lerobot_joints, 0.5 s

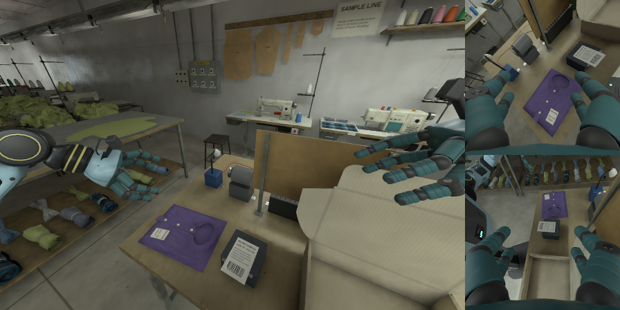R joints 93 80 -51 105 -39 91 -115, 377 -238 431, 13 78 -61, 95 -28 -15, 91, tips 19 -54 132, 19 54 132, -19 54 132, -19 -54 132. L joints 38 69 -6 114 107 -78 46, 476 245 328, 45 -65 -61, -89 -31 -33, 91, tips 19 54 132, 19 -54 132, -19 -54 132, -19 54 132. Torso joints 634. Base. Camera 144 5 582, 88 5 -48, 5 -100 0
{"right_j1.pos": 93.2, "right_j2.pos": 80.2, "right_j3.pos": -50.6, "right_j4.pos": 105.4, "right_j5.pos": -38.5, "right_j6.pos": 90.6, "right_j7.pos": -114.5, "right_grip.pos": 82, "right_thumb_x.pos": 18.6, "right_thumb_y.pos": -53.6, "right_thumb_z.pos": 131.6, "right_index_x.pos": 18.6, "right_index_y.pos": 53.7, "right_index_z.pos": 131.7, "right_middle_x.pos": -18.6, "right_middle_y.pos": 53.7, "right_middle_z.pos": 131.7, "right_ring_x.pos": -18.6, "right_ring_y.pos": -53.7, "right_ring_z.pos": 131.7, "left_j1.pos": 37.8, "left_j2.pos": 69.4, "left_j3.pos": -5.6, "left_j4.pos": 114.4, "left_j5.pos": 106.7, "left_j6.pos": -78.1, "left_j7.pos": 46.5, "left_grip.pos": 82, "left_thumb_x.pos": 18.6, "left_thumb_y.pos": 53.8, "left_thumb_z.pos": 131.5, "left_index_x.pos": 18.6, "left_index_y.pos": -53.6, "left_index_z.pos": 131.6, "left_middle_x.pos": -18.6, "left_middle_y.pos": -53.6, "left_middle_z.pos": 131.6, "left_ring_x.pos": -18.6, "left_ring_y.pos": 53.7, "left_ring_z.pos": 131.6, "t1.pos": 633.5, "forward.pos": 0.0, "left.pos": 0.0, "turn_left.pos": 0.0}

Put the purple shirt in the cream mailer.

{"right_j1.pos": 97.6, "right_j2.pos": 66.8, "right_j3.pos": -56.3, "right_j4.pos": 111.2, "right_j5.pos": -47.6, "right_j6.pos": 82.0, "right_j7.pos": -87.2, "right_grip.pos": 73, "right_thumb_x.pos": 18.6, "right_thumb_y.pos": -50.0, "right_thumb_z.pos": 131.2, "right_index_x.pos": 18.6, "right_index_y.pos": 50.2, "right_index_z.pos": 131.5, "right_middle_x.pos": -18.6, "right_middle_y.pos": 50.2, "right_middle_z.pos": 131.5, "right_ring_x.pos": -18.6, "right_ring_y.pos": -50.2, "right_ring_z.pos": 131.5, "left_j1.pos": 44.0, "left_j2.pos": 66.1, "left_j3.pos": -17.6, "left_j4.pos": 107.4, "left_j5.pos": 98.0, "left_j6.pos": -82.7, "left_j7.pos": 55.7, "left_grip.pos": 75, "left_thumb_x.pos": 18.6, "left_thumb_y.pos": 50.0, "left_thumb_z.pos": 131.0, "left_index_x.pos": 18.6, "left_index_y.pos": -49.7, "left_index_z.pos": 130.7, "left_middle_x.pos": -18.6, "left_middle_y.pos": -49.7, "left_middle_z.pos": 130.7, "left_ring_x.pos": -18.6, "left_ring_y.pos": 49.8, "left_ring_z.pos": 130.7, "t1.pos": 633.5, "forward.pos": 0.0, "left.pos": 0.2, "turn_left.pos": 0.0}
